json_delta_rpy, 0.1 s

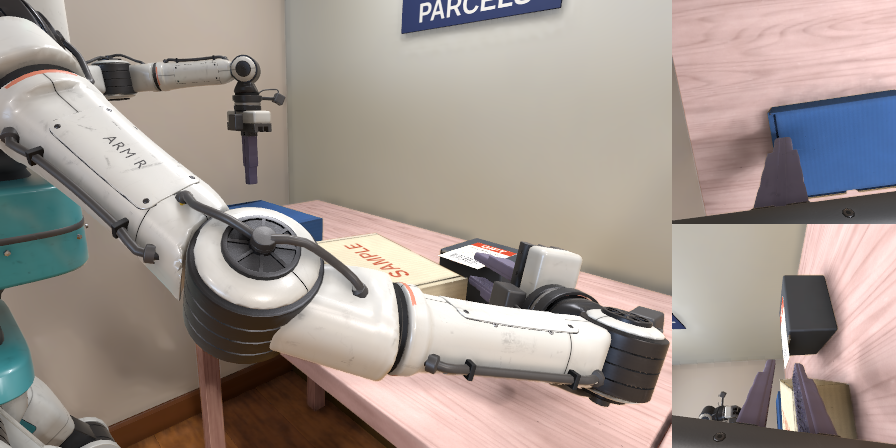R 532 -479 887, 65 75 -11, -20 3 -98, 24. L 571 158 937, 0 0 -100, -4 -100 0, 0. Base. Camera -12 -723 1110, 68 68 -27, 71 -71 1

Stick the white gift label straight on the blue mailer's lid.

{"right": {"position": {"x": 0.2, "y": -0.2, "z": -1.1}}}
